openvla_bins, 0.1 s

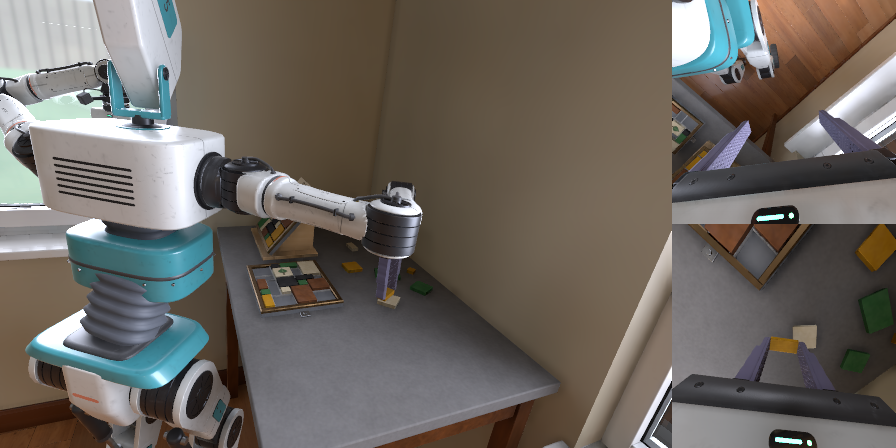R 133 171 959, -8 93 35, 57 -25 78, 51. L -602 -151 1032, -9 93 35, -97 -17 19, 128. Base. Camera 548, 9 -93 -35

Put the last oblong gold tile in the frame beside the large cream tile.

109 123 138 130 109 122 84 128 128 128 128 128 128 255 128 128 128
